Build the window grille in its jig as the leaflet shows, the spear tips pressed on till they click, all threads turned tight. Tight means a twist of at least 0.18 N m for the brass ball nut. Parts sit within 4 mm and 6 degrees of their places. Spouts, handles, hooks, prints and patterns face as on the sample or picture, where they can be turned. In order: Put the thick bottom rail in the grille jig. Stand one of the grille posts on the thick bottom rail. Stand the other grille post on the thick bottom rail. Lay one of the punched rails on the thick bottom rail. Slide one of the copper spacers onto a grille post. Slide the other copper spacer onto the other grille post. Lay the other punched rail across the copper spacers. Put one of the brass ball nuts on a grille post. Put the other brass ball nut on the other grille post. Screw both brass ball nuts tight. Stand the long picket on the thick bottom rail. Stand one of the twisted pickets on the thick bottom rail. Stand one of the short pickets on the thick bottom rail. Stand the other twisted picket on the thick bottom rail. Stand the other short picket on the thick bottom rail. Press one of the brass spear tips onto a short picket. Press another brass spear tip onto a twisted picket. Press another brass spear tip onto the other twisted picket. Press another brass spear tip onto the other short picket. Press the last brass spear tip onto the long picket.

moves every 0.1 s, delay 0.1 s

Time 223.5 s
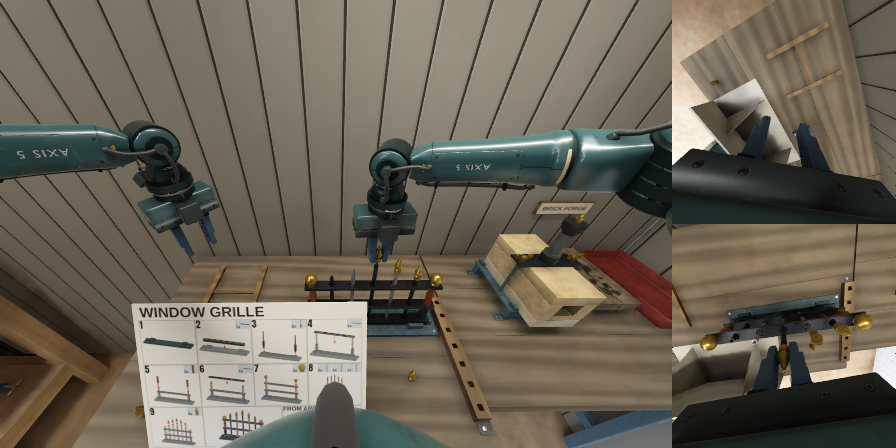C537 R522587335499600500600501509016e588521301 L428582337499600500563500578038e385514277

R500503500
R500504500
R500506500
R500507500
R500507500
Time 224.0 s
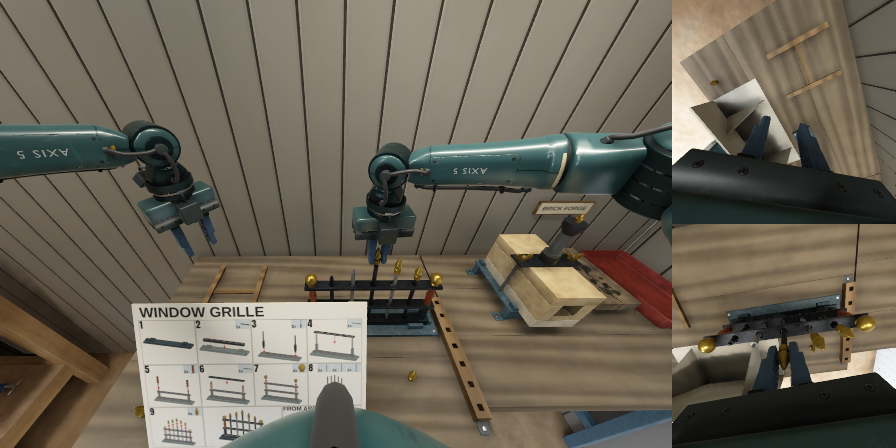C537 R522590335499600500600501509016e588522301 L428582337499600500563500578038e385514277

R500506499
hold
R500501500
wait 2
R500505499
R501510499
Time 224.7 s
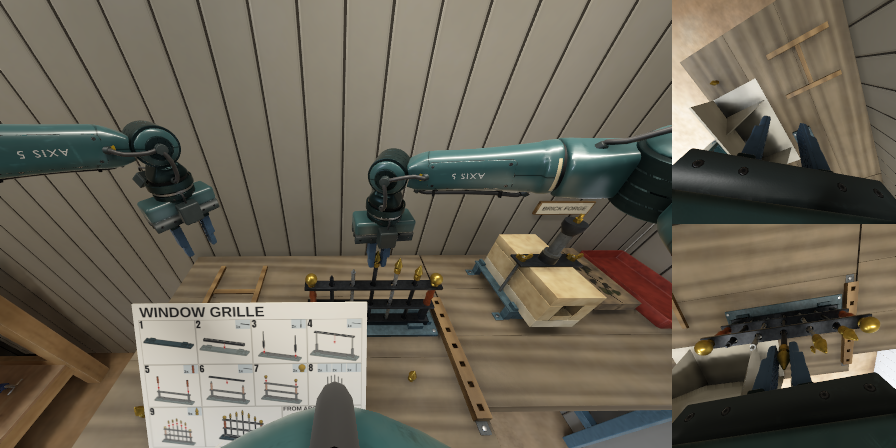C537 R522591335499600500600501509016e588523301 L428582337499600500563500578038e385514277

R501512499
R502514499
R502515499
hold
hold
hold
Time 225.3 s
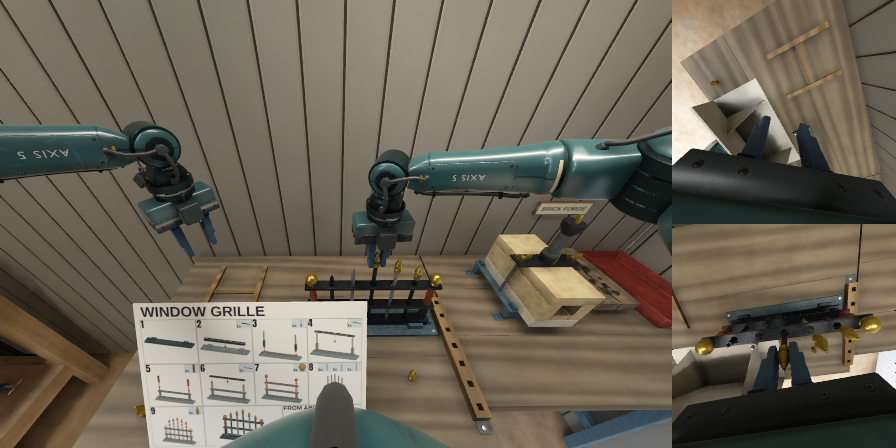C537 R522592335498600502600501509016e588523302 L428582337499600500563500578038e385514278

hold
R502508500
R501502501
R501497501
R500493500
R500490500
R500491500
